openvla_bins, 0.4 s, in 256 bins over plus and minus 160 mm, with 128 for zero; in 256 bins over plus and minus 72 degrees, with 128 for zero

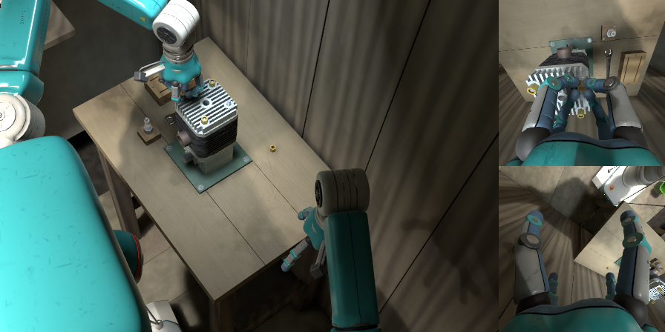R 129 146 1172, -4 50 86, -45 -78 43, 126, tips 0 -73 123, 72 0 123, 0 72 123, -72 0 123. L -143 -158 1427, -3 51 86, -97 -22 9, 13, tips 0 12 122, 14 0 122, 0 -14 123, -13 0 122. Base. Camera 1399, 4 -50 -86

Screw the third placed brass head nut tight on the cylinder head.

128 128 128 128 128 128 255 128 128 128 128 128 128 128 128 128 128 128 128 128 128 128 130 90 65 30 128 129 127 128 128 128 128 128 128 128 128 127 128 128 128
